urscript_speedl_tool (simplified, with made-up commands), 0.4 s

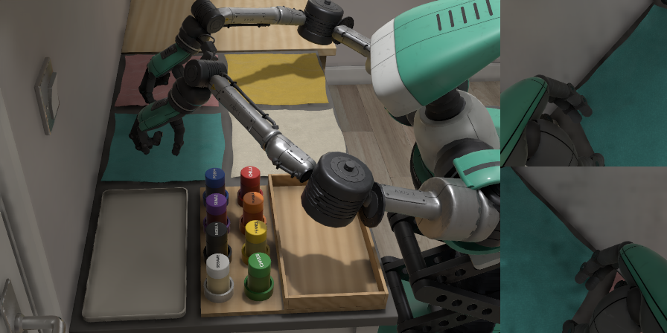R -181 809 1244, 0 100 0, -97 0 -24, 44, tips 15 17 124, 24 76 125, 6 76 125, -10 40 66, -22 39 60. L -171 792 1043, 1 100 -1, 98 -1 -19, 44, tips 15 -18 124, 24 -76 125, 6 -77 125, -10 -40 66, -21 -39 59. Base. Camera 863, 1 63 78, 100 -1 0

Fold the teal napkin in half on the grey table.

right: speedl(in_tool([-0.001, 0.005, 0.039, 0.00, 0.00, 0.00]), a=5)
right: rq_move(138)
right: set_thumb([0.000, 0.000, 0.000])
right: set_index([0.000, 0.000, 0.000])
right: set_middle([0.000, 0.000, 0.000])
right: set_ring([0.000, 0.000, 0.000])
right: set_little([0.000, 0.000, 0.000])
left: speedl(in_tool([0.002, -0.002, 0.067, 0.00, 0.00, 0.00]), a=5)
left: rq_move(139)
left: set_thumb([0.000, 0.000, 0.000])
left: set_index([0.000, 0.000, 0.000])
left: set_middle([0.000, 0.000, 0.000])
left: set_ring([0.000, 0.000, 0.000])
left: set_little([0.000, 0.000, 0.000])
set_base([0.000, 0.000, 0.000])
